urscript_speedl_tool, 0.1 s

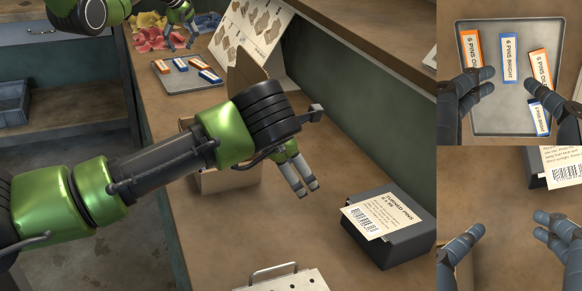R 138 431 498, 46 86 20, 29 7 -96, 60, tips 0 -39 145, 12 37 146, -12 38 146. L -130 465 1193, -7 99 12, 97 4 25, 36, tips 0 27 145, 12 -26 147, -12 -26 147. Base. Camera 554, 0 60 80, 100 0 0

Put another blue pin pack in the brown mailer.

speedl(in_tool([0.000, 0.000, 0.000, 0.00, 0.00, 0.00]), a=5) # right
rq_move(133) # right
set_thumb([0.000, 0.000, 0.000]) # right
set_index([0.000, 0.000, 0.000]) # right
set_middle([0.000, 0.000, 0.000]) # right
speedl(in_tool([0.003, 0.005, 0.019, 0.02, -0.02, -0.12]), a=5) # left
rq_move(182) # left
set_thumb([0.000, 0.000, 0.000]) # left
set_index([0.000, 0.000, 0.000]) # left
set_middle([0.000, 0.000, 0.000]) # left
set_base([0.000, 0.000, 0.00])
